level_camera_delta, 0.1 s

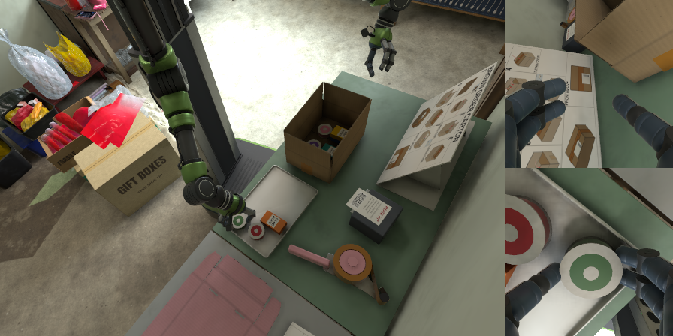R -209 982 415, 0 100 -3, -100 0 -4, 47, tips 0 -32 144, 12 33 146, -12 33 146. L 316 801 875, -17 43 -89, -46 76 46, 44, tips 0 31 145, 12 -29 146, -12 -30 146. Base. Camera 1007, -14 84 53, 99 16 0

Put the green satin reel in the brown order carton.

R500492500500500500485t500516497i500486497m500486497 L500500500500500500501t500500500i500500500m500500500 B500500500
